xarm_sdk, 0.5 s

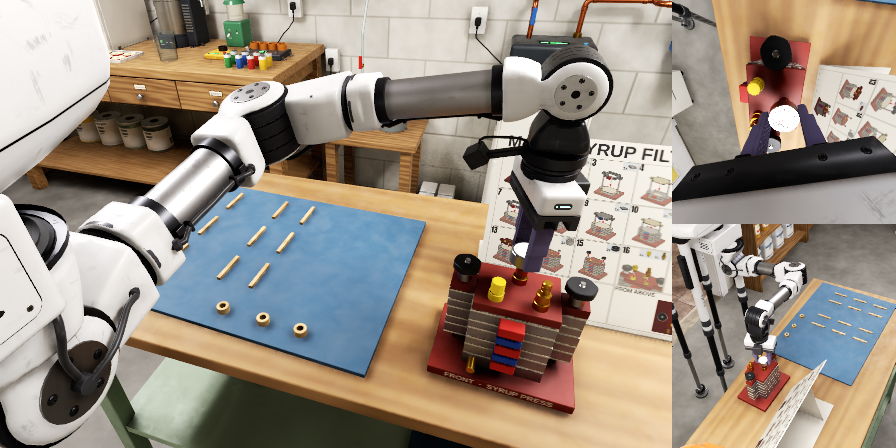R 647 -371 197, 0 0 -100, 95 32 0, 38. Base. Camera 130 -317 567, 76 32 -57, 37 -93 -3
arm.set_servo_cartesian([646.6, -371.2, 196.7, 179.8, 0.2, 108.5])
arm.set_gripper_position(297)
base.move(0.0, 0.0, 0.0)

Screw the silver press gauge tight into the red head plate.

arm.set_servo_cartesian([646.6, -370.4, 195.7, 179.7, -0.3, 108.5])
arm.set_gripper_position(382)
base.move(-0.1, 0.0, 0.0)
